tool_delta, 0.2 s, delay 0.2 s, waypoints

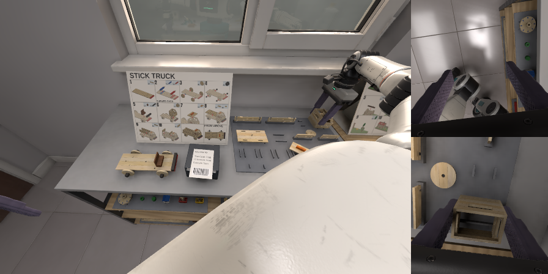R 557 445 522, 1 100 0, 4 0 100, 71. L -404 352 29, 0 100 -1, 3 1 100, 86. Base. Head -33 49. Camera 499, 0 75 66, 100 0 0

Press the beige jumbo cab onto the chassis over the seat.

R500500460499501500490 L500500501500500500500 B500500500
